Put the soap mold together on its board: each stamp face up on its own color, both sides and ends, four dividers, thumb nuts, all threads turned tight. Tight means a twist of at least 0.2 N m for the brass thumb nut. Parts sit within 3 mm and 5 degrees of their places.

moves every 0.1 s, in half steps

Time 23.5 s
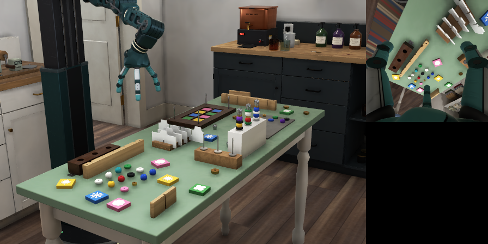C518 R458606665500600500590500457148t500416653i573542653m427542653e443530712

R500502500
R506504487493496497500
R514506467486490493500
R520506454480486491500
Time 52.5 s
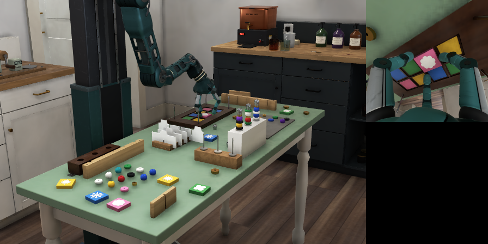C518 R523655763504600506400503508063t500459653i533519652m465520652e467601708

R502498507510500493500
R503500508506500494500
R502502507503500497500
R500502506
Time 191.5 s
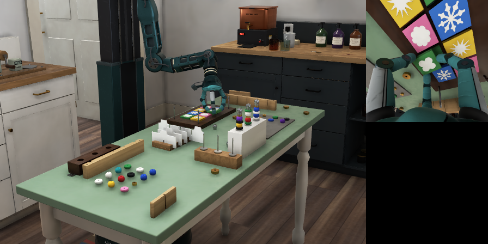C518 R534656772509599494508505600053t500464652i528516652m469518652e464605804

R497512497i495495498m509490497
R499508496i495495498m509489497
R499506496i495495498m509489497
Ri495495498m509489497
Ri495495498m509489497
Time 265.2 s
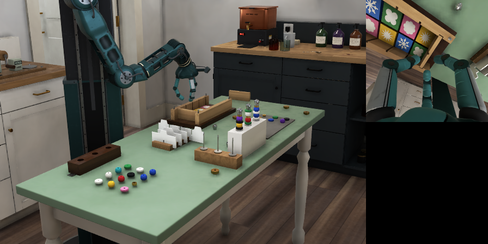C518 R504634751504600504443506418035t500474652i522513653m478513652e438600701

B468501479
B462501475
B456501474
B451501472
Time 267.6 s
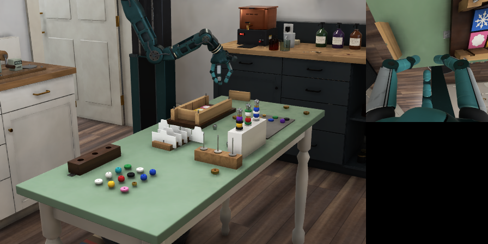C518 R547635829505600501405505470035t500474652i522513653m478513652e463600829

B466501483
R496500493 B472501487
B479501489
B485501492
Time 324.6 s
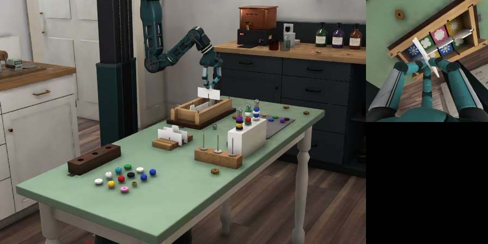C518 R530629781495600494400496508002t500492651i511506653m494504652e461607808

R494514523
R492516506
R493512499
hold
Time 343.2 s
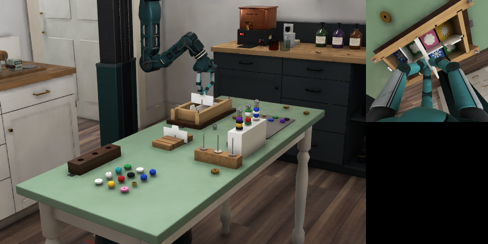C518 R522634773496599490400496505001t500494653i511506653m493504652e455607812

hold
R496506496
hold
hold
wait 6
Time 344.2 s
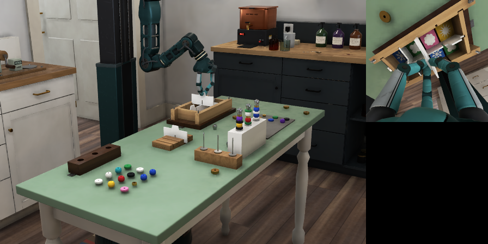C518 R522635773496599490400497505001t500494653i511506653m493504652e455607812

R496506496501500497500
R496510496
R493512495500500500500
R493514495
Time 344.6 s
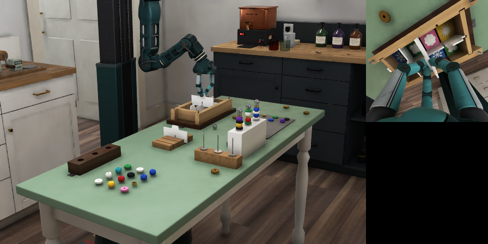C518 R522637773497599490400497505001t500494653i511506653m493504652e454607813

R496514496
R497514495
R496514496
R496514496
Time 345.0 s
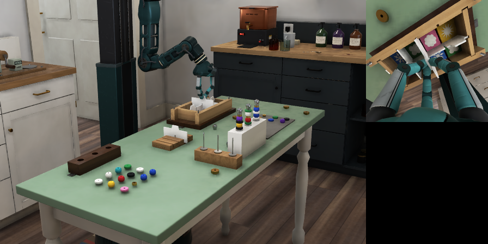C518 R522639773497599490400497505001t500494653i511506653m493504652e453607814

R496514496
R494514496
R494512496
R496512496
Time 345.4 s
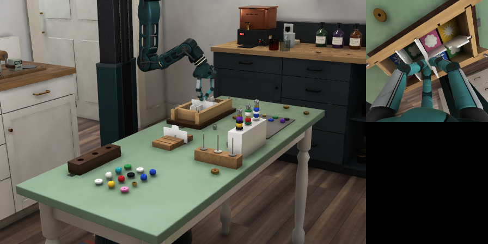C518 R522642774497599490400497505001t500494653i511506653m493504652e452607814

R496514496
R495514494
R495512494
R496512496
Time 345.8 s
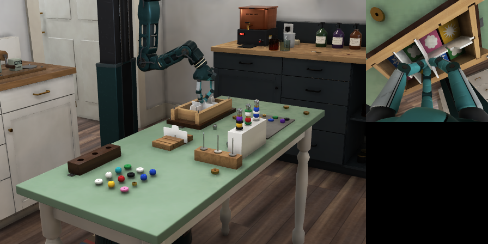C518 R522644773497599490400497505001t500494653i511506653m493504652e452607815

R496514496
R496512496
hold
hold
hold
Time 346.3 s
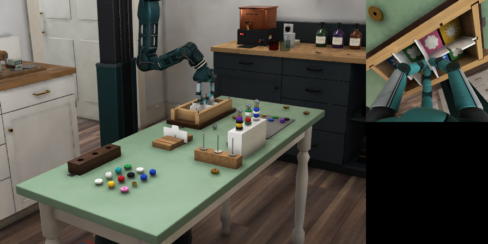C518 R522646773497599490400497505001t500494653i511506653m493504652e451607815

Rt500505497i494496497m505497497
R496504496t500501500i499500500m501500500
Rt500499500i501500500m499501500
Rt500498500i501501500m498501500
Rt500498499i501501499m498501500
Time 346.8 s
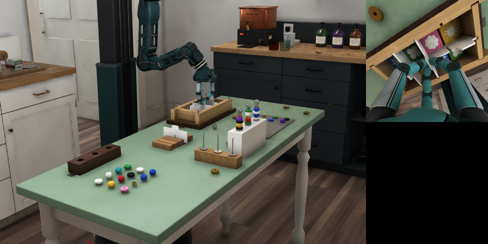C518 R522646774497599490400498505004t500492653i513507654m493504652e451607815

Rt500497499i502501499m497502500
Rt500491500i507504499m491505501
Ri506503500m489506501
Rt500494500i503502500m493504501
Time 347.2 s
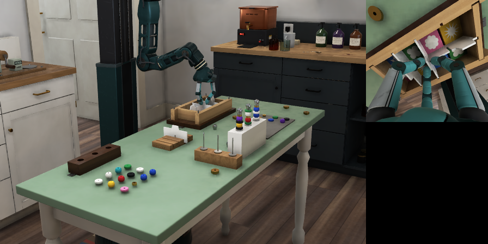C518 R522646774497599490400497505015t500486653i516509653m488507652e451607815

Ri499499500m499501500
Ri497498500
hold
hold
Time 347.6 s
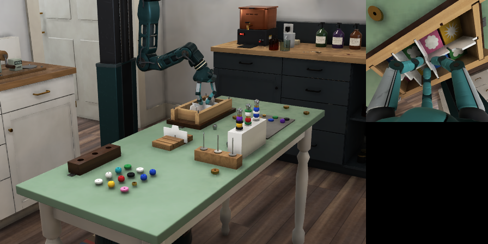C518 R522646774497599490400497505020t500482653i516509653m484509652e451607815

hold
hold
R495488494
R492472488500502500500t500498500i501501500m499501500
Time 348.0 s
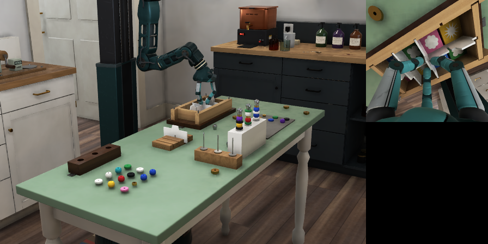C518 R522645773497599490400497505019t500482653i515509653m484509652e452607815

R486464467503512501500
R476464443504520500500
R467470420504528500500
R462478407504534500500
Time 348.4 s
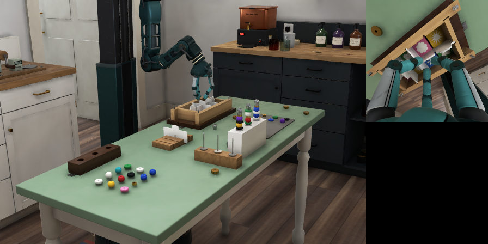C518 R518637763496600493402498518022t500480653i516509653m483510652e457607811

R462482402504536500500
R461484403504536500500
R461486403504536500500
R461492403504536500500
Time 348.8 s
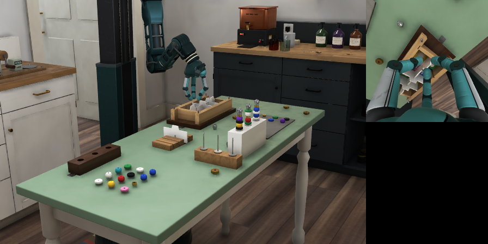C518 R510633743496600498411497545022t500480653i516509653m483510652e464607799

R462496402504534498500
R463500404504534498500
R462504405504536498500
R462508405504536498500
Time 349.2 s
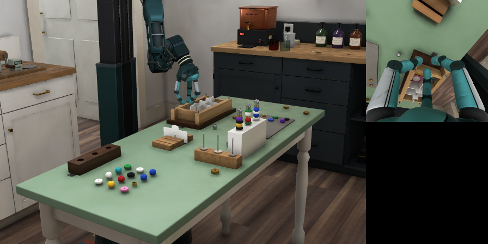C518 R502632722498600503426497567022t500480653i516509653m483510652e467604785

R462514405503536496500
R462518405501534497500
R463518409501534497500
R470518417501532497500
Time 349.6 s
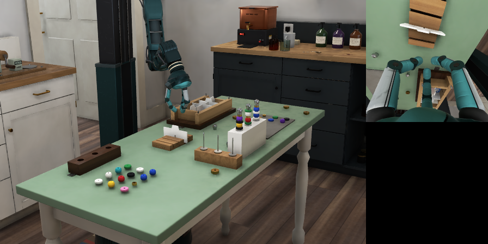C518 R495634704501600505443496582022t500480653i516509653m483510652e467598772

R475520432501526497500
R481518449499520498500
R490516467497512499500
R498514483498508501500
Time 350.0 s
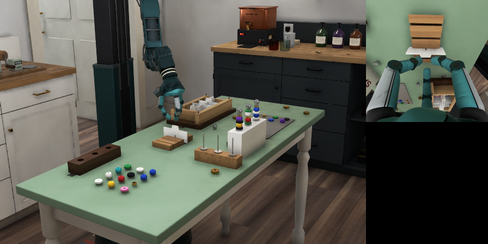C518 R489638690505600506459496591022t500480653i516509653m483510652e467595765

R504508498
R507502505498500501500
hold
hold
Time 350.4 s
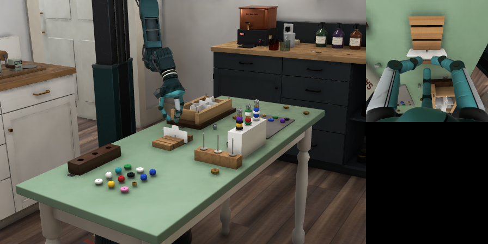C518 R490639689504600505461497592022t500480653i516509653m483510652e467595765

hold
hold
hold
hold
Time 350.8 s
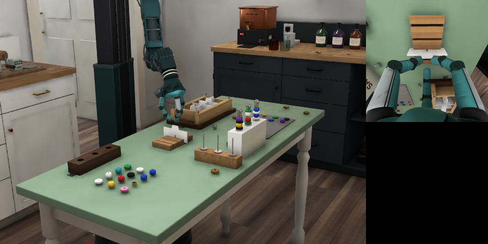C518 R490639689504600505461497592022t500480653i516509653m483510652e467594765

hold
hold
R500502500
R504502503
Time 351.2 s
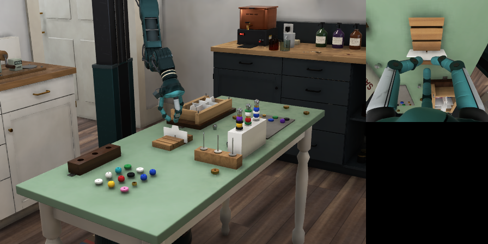C518 R489639688504600506461497592022t500480653i516509653m483510652e467595765

hold
hold
hold
hold
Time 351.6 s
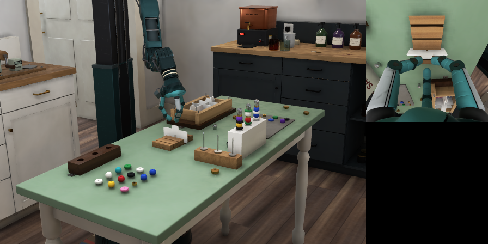C518 R490639689504600505461497592022t500480653i516509653m483510652e467595765

R496512497
R496524497
R499530498
R500530500
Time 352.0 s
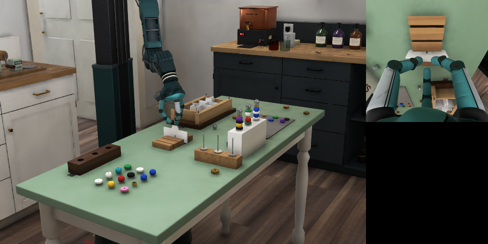C518 R489642689504600506461496592022t500480653i516509653m483510652e467595766

R501528502
R501524502t500503500i497498500m502499500
R500518500t500505500i495497500m504498500
R499512498t500505500
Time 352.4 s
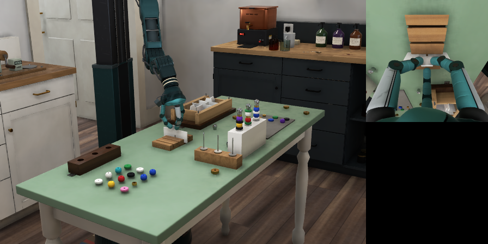C518 R490647689504600506461496592018t500483653i514508653m485509652e467596767

R499508498t500505500i495497499m504498500
Rt500505500i495497499m504498500
Rt500505500i495497500m504498500
Rt500505500m504498500
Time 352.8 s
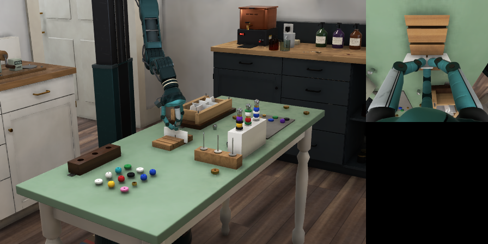C518 R490648689504600506461497592007t500489653i509505653m488507653e467596767

Rt500506500i495497500m500500499
Rt500506499i495497499m500500499
Rt500503498i495497497m506497497
Rt500505496i491495494m511494495
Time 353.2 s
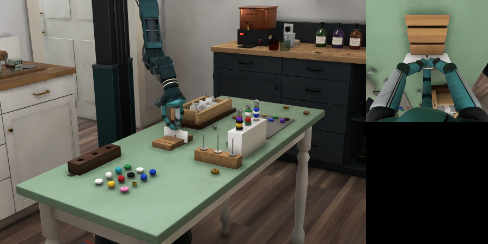C518 R490648689504600506461497592004t500492653i507504654m487507653e467596767

Rt500508495i489493492m514492493
Rt500508495
R500502500
Rm513493493
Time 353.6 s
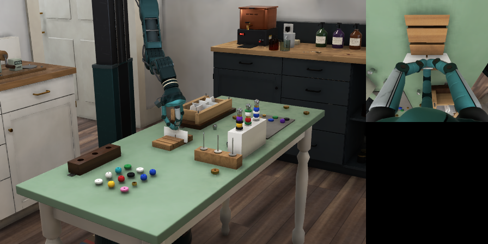C518 R490648689504600506461497592002t500493652i506504652m489506652e467596767

R502502499t500508496
hold
R500500500
hold
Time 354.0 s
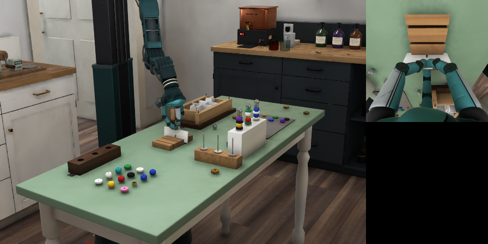C518 R490648689504600505461497592002t500493652i506504652m489506652e467596767

R498494501
R500478500500498500500
R503468505500484500500
R504468513500464500500
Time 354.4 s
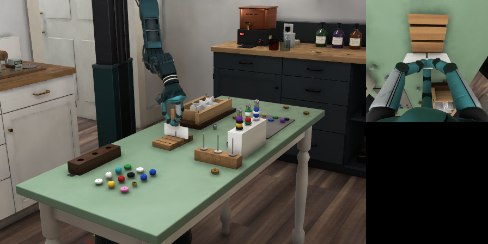C518 R491644690504600505457497590002t500493652i506504652m489506652e467596767

R504474521502444499500
R507482528502428499500
R510486529500420500500
R511488530500418500500
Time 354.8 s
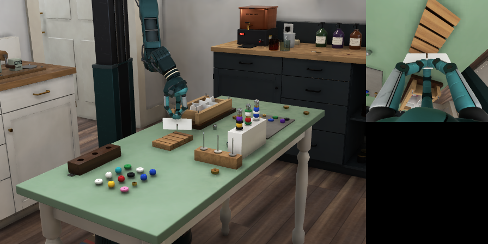C518 R492639696500600507419496558002t500493652i506504652m489506652e466595766

R511486530502418499500
R509486531502416499500
R513486525499416498500
R520488517495418498500
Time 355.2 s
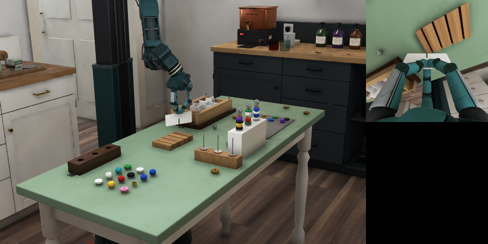C518 R495635702497600505400497498002t500493652i506504652m489506652e467593762

R533486495482424496500
R554486469467428492500
R564484454456430493500
R564484454452432497500
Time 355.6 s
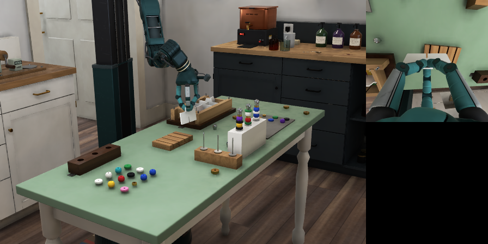C518 R504632698502599486413495451002t500493652i506504652m489506652e472590760

R561486461452434502500
R554484464450434507500
R543484470449434514500
R534486474450434521500
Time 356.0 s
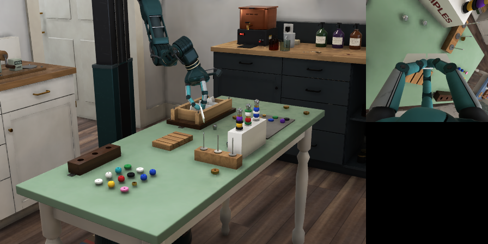C518 R517627688515586451453463420002t500493652i506504652m489506652e477590761

R526486480453436528500
R519484484455436531500
R513486489460436536500
R506488495464438540500
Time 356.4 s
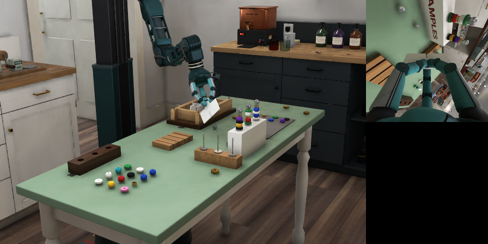C518 R522623684525571435504432427002t500493652i506504652m489506652e480592765

R501490502469438545500
R496492506473438549500
R491492513478438554500
R487494520481440556500
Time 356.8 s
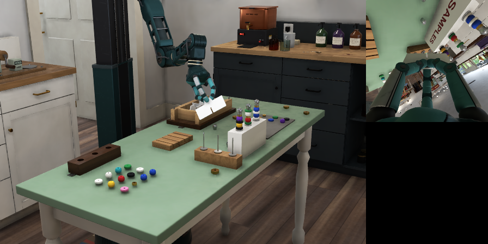C518 R522621686532568434558431457002t500493652i506504652m489506652e482594769

R484496530487442558500
R481496538492442560500
R479498551498442559500
R478500563503442559500
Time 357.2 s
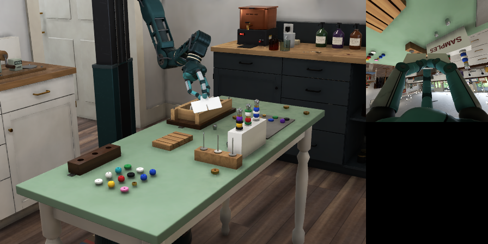C518 R518619695528577443593464496002t500493652i506504652m489506652e483597776

R479502575509440558500
R484504589513436554500
R487508603519434547500
R487512614522430540500
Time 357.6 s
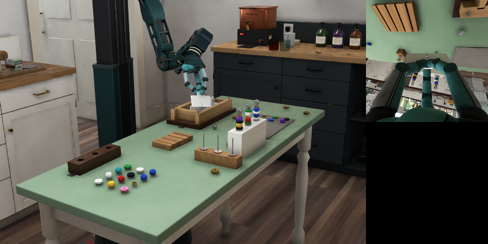C518 R515620715517591461591500541002t500493652i506504652m489506652e481601786

R487516616527428531500
R482518616530426525500
R479518611530424521500
R476518599530422516500
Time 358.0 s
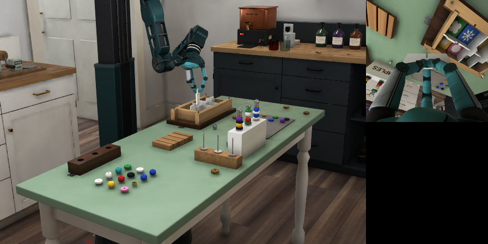C518 R513624742511599488555504583002t500493652i506504652m489506652e472605797

R479516575524422513500
R487512547513420507500
R495512525504422500500
R496514515504430498500
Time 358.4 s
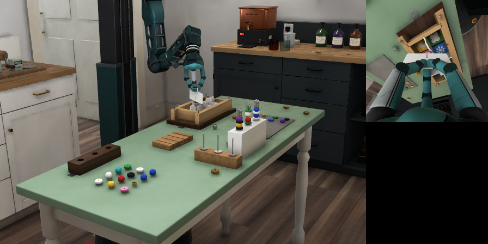C518 R512626756506600503505497600002t500493652i506504652m489506652e464607804

R498518514502440499500
R501520515500450500500
R504520512500464500500
R504520509502478499500
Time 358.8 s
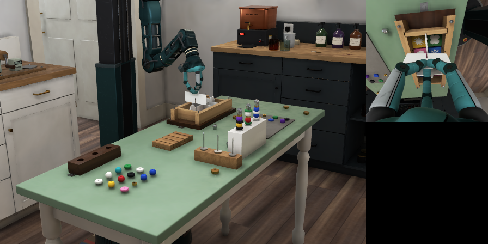C518 R512630759504600505462496592002t500493652i506504652m489506652e459607809

R503518505502488499500
hold
hold
hold
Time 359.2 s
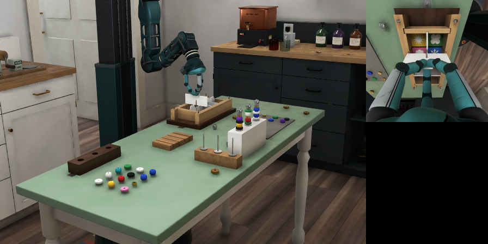C518 R513632760504600506457496590002t500493652i506504652m489506652e458607810

hold
hold
hold
R489502492
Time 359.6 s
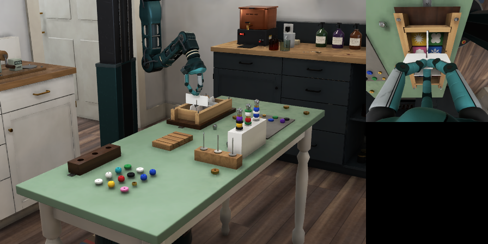C518 R514632761504600506457496590002t500493652i506504652m489506652e458607810

R486502489
R488502490500498500500
hold
R496502496500500500500
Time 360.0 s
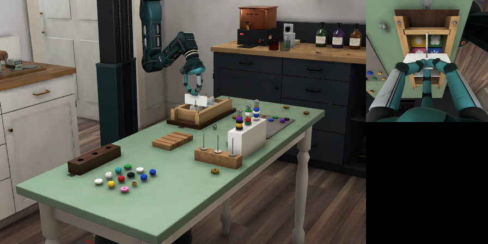C518 R512632760504600506456496590002t500493652i506504652m489506652e458607810

hold
hold
hold
hold
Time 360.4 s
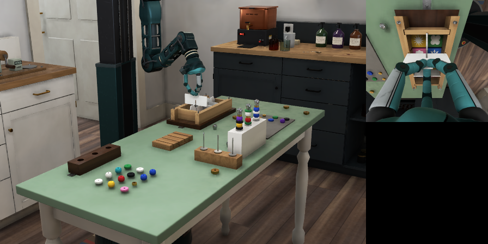C518 R512632760504600506457497590002t500493652i506504652m489506652e458607810

hold
hold
hold
hold
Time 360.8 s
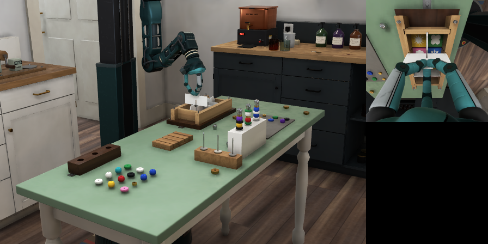C518 R513632760504600506457497590002t500493652i506504652m489506652e458607810

hold
hold
hold
hold
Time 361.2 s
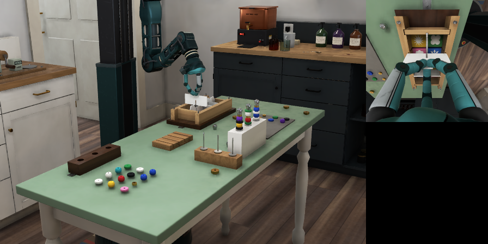C518 R512632760504600506457497590002t500493652i506504652m489506652e458607810

hold
R496502497
hold
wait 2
R496506496502500499500
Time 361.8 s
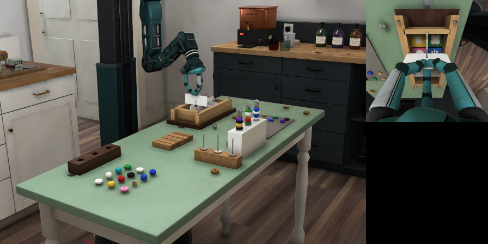C518 R513632760504600506457497590002t500493652i506504652m489506652e458607810

R495510494504498498500
R493510495504498498500
R494508496
R496510496
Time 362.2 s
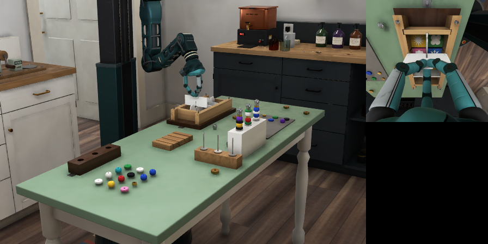C518 R512633760505600507456496590002t500493652i506504652m489506652e458607810

R496510496
R496510497
R496510497
hold
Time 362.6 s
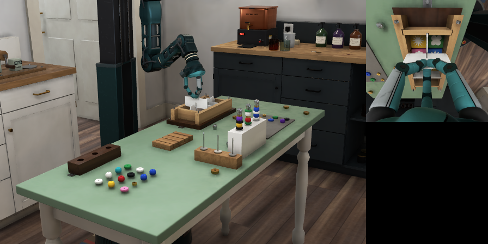C518 R513635760505600507456496590002t500493652i506504652m489506652e457607811

R494504496
hold
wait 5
R496504496
R496504493503500501500
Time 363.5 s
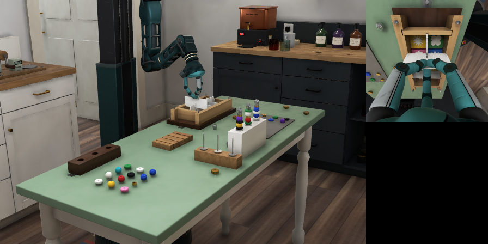C518 R512635760505600507456496590002t500493652i506504652m489506652e457607811

R495506494
R496510496
R496514497
R496514497
